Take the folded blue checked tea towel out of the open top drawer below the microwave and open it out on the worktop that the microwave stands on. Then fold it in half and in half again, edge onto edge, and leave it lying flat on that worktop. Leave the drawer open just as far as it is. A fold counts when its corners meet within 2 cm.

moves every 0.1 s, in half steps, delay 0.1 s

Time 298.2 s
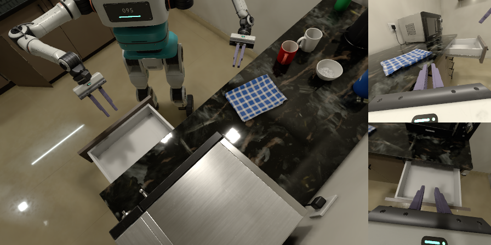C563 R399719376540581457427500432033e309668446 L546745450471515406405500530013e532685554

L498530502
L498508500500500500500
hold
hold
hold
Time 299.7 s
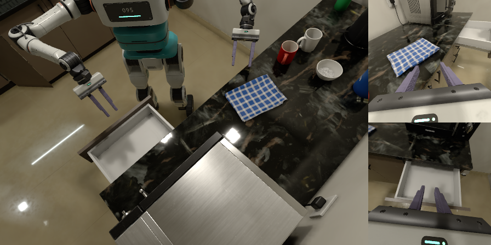C563 R399720376540581457427500432033e309667446 L552734442487560421401499515071e539638541

L523496479532486495500
L523498483530484499508
L523500485530482501500
L523502485530482503507
L525506485530480505500
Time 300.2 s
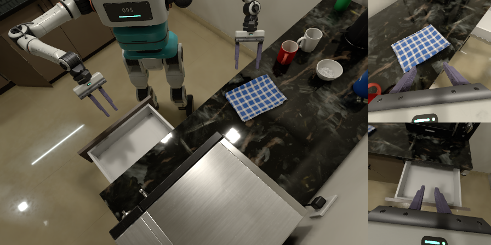C563 R399720376540581457427500432033e309667446 L559734437498582442400497499097e539618515

L525506487530480505508
L525508487530480505500
L525508485530482505508
L525510485530482505500
L525510485530480505508e476508405
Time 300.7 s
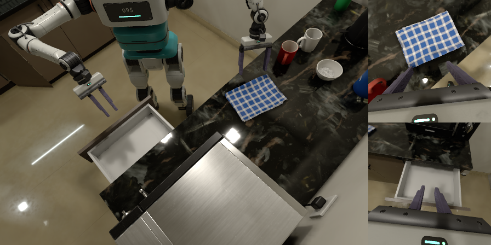C563 R399720376540581457427500432033e309667446 L566736433501595468402494479113e530609478

L525508487530480505500e491520436
L527508489530480505507e495526440
L527508487530480505500e497532436
L525506485528480505500e501534440
L514504493518488503500e502524464
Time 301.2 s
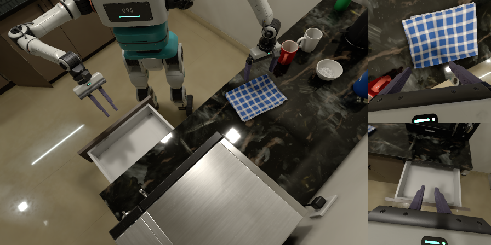C563 R399720376540581457427500432033e309667446 L573738429499600497408498460128e528617460

Le500508490
hold
hold
L502520498
L502540496500498498500e522522499
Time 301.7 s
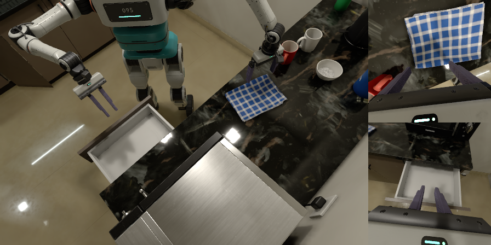C563 R399720376540581457427500432033e309668446 L573740429499600500409499459128e529619458

L502540498e524522503
L502528498500500500494e520516505
L500516500e514510505
L498510500500500500489e510504506
L496504498e506502506
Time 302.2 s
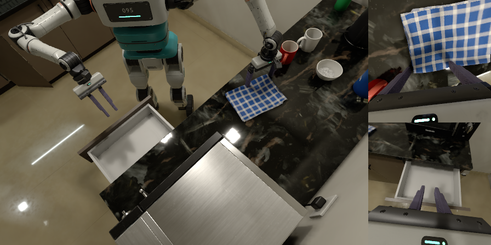C563 R399720376540581457427500432033e309668446 L573747428499600500409499458117e534623459

L496502498500502500495e504500506
L494502496500504500500e504500506
L496502496500504498496e504500506
L496502496e504500506
L496502498500502500500
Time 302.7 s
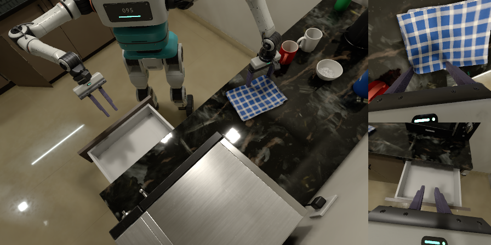C563 R399720376540581457427500432033e309668446 L572747427500600500408500460107e535623461

L496502498
L496502498500502500500e504500504
L496502498e504500504
hold
hold
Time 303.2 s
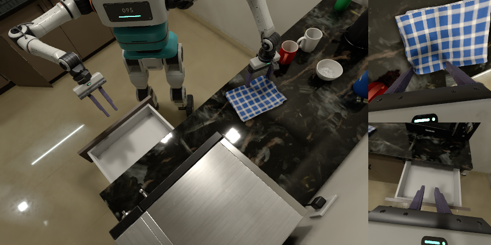C563 R399720376540581457427500432033e309668446 L571747427499600499408499461107e536623462

L500502500502500500507
hold
L502502500500500498500
hold
hold
hold
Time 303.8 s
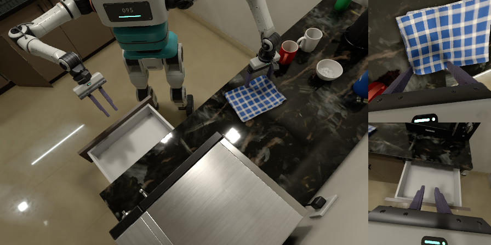C563 R399720376540581457427500432033e309668446 L571747427499600500408499461114e536623462

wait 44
L500502500500500500507
L504502502
L506502502
L508502502
L508500502
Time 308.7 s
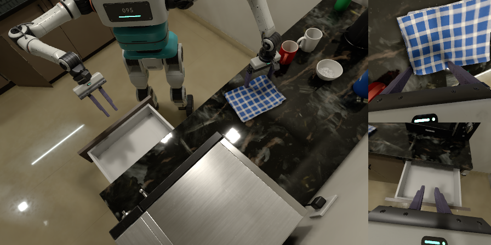C563 R399720376540581457427500432033e309668446 L572747427499600499408499461121e537623463

L506496502
L502486502
L500458500e491478520
L500438500e494470536
L500458500e497480528
